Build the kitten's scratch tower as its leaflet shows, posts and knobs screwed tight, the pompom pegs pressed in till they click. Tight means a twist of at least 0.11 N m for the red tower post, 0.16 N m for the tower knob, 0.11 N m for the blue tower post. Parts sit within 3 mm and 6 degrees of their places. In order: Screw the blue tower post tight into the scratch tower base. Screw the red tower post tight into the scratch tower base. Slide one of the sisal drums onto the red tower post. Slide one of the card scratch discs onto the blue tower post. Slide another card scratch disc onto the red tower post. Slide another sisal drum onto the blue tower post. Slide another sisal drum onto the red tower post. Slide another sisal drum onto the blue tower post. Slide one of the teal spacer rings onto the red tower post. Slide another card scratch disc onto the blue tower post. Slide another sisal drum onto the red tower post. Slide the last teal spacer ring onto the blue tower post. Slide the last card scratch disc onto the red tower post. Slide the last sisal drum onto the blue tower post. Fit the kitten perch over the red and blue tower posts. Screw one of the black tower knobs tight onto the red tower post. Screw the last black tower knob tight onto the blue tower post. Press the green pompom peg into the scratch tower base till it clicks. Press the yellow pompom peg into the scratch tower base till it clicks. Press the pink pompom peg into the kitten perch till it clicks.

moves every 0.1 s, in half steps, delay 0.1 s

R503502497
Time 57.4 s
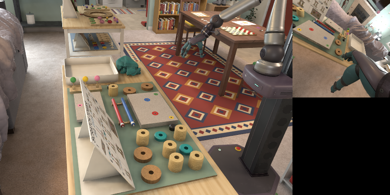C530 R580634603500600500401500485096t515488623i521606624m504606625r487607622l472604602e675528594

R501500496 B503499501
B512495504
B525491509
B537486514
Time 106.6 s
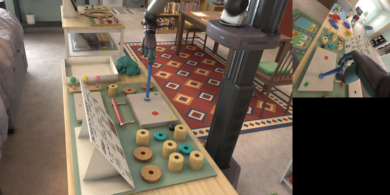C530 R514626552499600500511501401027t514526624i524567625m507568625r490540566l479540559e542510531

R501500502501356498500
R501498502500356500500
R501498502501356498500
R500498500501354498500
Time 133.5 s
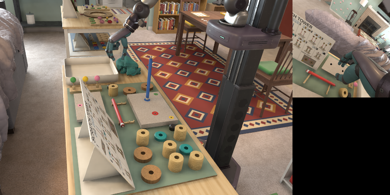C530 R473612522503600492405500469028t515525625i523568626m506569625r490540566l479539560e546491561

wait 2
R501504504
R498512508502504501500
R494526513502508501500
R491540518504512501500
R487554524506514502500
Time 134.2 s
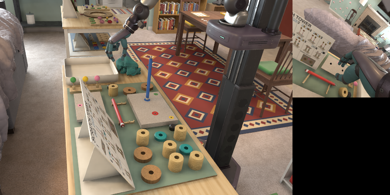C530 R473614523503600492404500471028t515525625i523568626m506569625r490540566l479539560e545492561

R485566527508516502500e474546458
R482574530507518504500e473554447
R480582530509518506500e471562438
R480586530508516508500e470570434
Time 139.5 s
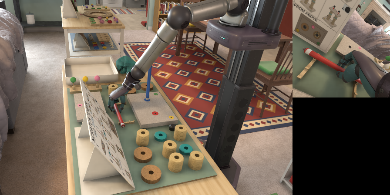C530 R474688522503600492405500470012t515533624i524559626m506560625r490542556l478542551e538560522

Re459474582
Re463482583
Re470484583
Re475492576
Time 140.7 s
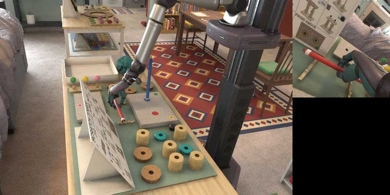C530 R474678522502600492405500470012t515533624i524559626m506560625r490542556l478542551e526545552

R538396496512494507500
R545426493525490515500
R548450490537488522500
R553464489544486528500
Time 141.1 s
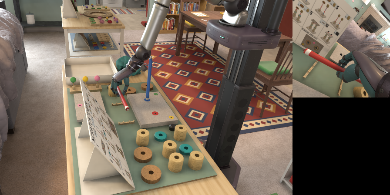C530 R478660522498600498406498467012t515533624i524559626m506560625r490542556l478542551e531525543

R556466490548484531500
R562466492549484534500
R564468492549484534500t503519494i497488496r500501500
R567468491549484534500
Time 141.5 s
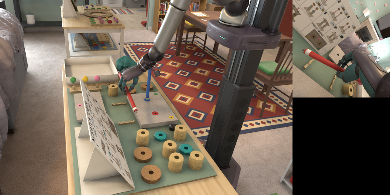C530 R487654521481596523410492457012t515533624i524559626m506560625r490542556l478542551e548523512

R566470493549484532500
R568470493548484531500
R568472493547486533500
R568472493547484533500
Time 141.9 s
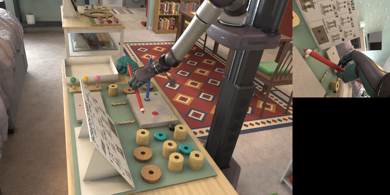C530 R498648520461581545416489447012t515533624i523559626m506560625r490543556l478542551e575531489

R568472493549484534500
R568472495549484532500e666582474
R568474495548486531500
R567476497546486531500
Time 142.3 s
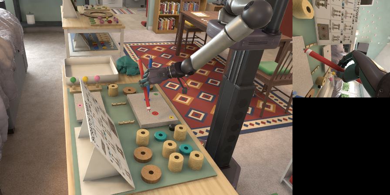C530 R509643519443556559424490436012t515533624i523559626m506560625r490543556l478542551e606546479

R565478497546486531500
R560482500548486531500
R552490499544486528500
R543502501533490523500
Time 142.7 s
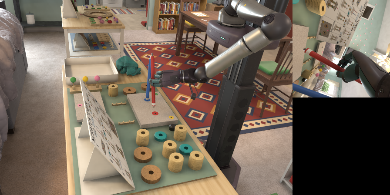C530 R519638518429527565431495427012t515533624i523559626m506560625r490543556l478542551e625554480

R532518502521494516500
R522540502
R510550501
R503552503502500501500
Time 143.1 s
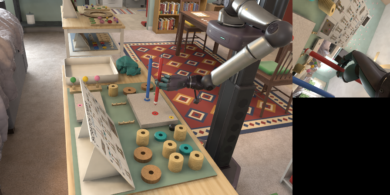C530 R525639518424509564435500424012t515533624i523559626m506560625r490543556l478542551e630562482

R499540502e494534507
R501528502e498524506
R501514502
R501508502
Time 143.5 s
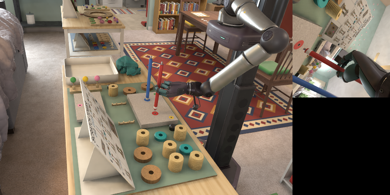C530 R526647518424508565435500424012t515533624i523559626m506560625r490543556l478542551e628568483

hold
hold
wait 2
R499500502498500499500
R499502502497500497500
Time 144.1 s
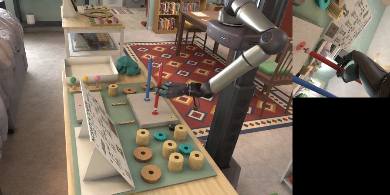C530 R526648518424508564435500424012t515533624i523559626m506560625r490543556l478542551e628569483

hold
R501504502497500495500
R501504502
R499506502497500497500
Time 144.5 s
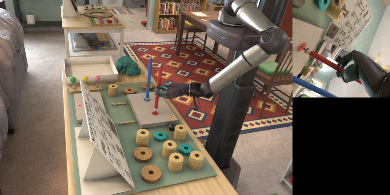C530 R526649518424511564435500424012t515533624i523559626m506560625r490543556l478542551e628568483

R499506502t502519493m500493497
R499506502
R501506502
R501506502
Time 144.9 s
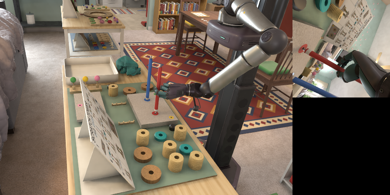C530 R525650518424512564435500424012t515533624i523559626m506560625r490543556l478542551e627569483

hold
R499504502
R501504502
R501506502
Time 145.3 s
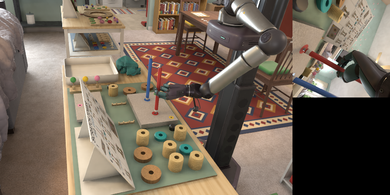C530 R525651518424512564435500424012t515533624i523559626m506560625r490543556l478542551e627569483

R501498502
hold
hold
hold
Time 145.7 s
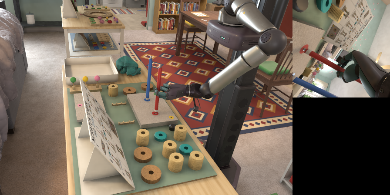C530 R526651518424512564435500424012t515533624i523559626m506560625r490543556l478542551e627569483

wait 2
R501494502
R501488502
hold
R499492502
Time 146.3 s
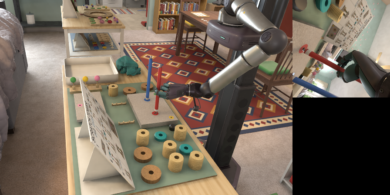C530 R526650518424512564435500424012t515533624i523559626m506560625r490543556l478542551e627569483

hold
hold
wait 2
R500502500
R499504498
